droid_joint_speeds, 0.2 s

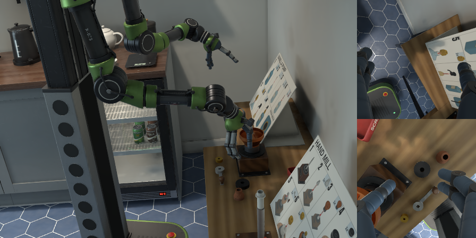R joints -13 2 79 27 -47 117, 540 -99 146, 20 -12 -97, -52 -85 0, 65, tips 0 -42 145, 12 41 147, -12 41 147. L joints 64 -1 91 59 -73 79, 393 570 228, 38 18 -91, 88 -37 30, 126, tips 0 75 145, 12 -74 147, -12 -74 147. Torso joints 844. Base. Camera 669 -1432 974, -23 86 -45, 97 20 -10

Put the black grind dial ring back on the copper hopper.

[0.08, 0.18, -0.55, 0.02, 0.36, 0.46, 0.48, 0.000, 0.000, 0.000, 0.000, 0.000, 0.000, 0.000, 0.000, 0.000, 0.00, 0.00, 0.00, 0.00, 0.00, 0.00, 0.00, 0.000, 0.000, 0.000, 0.000, 0.000, 0.000, 0.000, 0.000, 0.000, 0.000, 0.000, 0.000, 0.00]
